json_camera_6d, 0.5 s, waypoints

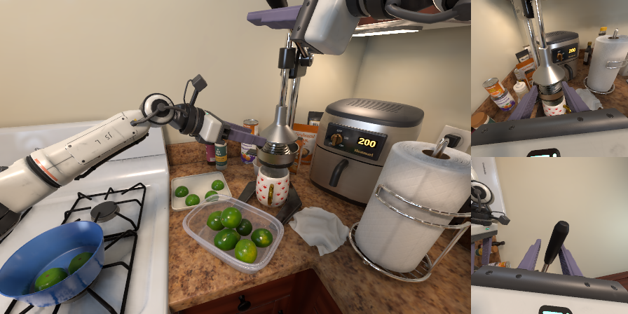R 43 -251 305, -50 -47 73, 31 -88 -35, 45. L 51 -57 539, 82 14 55, 45 42 -78, 64. Base. Head 0 29. Camera 1378, 0 -88 -48
{"right": {"position": [0.043, -0.251, 0.305], "rotation": [-0.809, -0.051, -0.585, 0.312, -0.881, -0.355], "gripper": 0.045}, "left": {"position": [0.051, -0.057, 0.539], "rotation": [0.345, -0.895, -0.283, 0.453, 0.423, -0.784], "gripper": 0.064}, "base": [0.000, 0.000, 0.000], "head": [-0.005, 0.498]}

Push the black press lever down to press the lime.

{"right": {"position": [0.033, -0.163, 0.333], "rotation": [-0.831, 0.271, -0.486, -0.011, -0.882, -0.472], "gripper": 0.044}, "left": {"position": [0.050, -0.057, 0.539], "rotation": [0.345, -0.895, -0.283, 0.454, 0.424, -0.784], "gripper": 0.064}, "base": [0.000, 0.000, 0.000], "head": [-0.005, 0.498]}
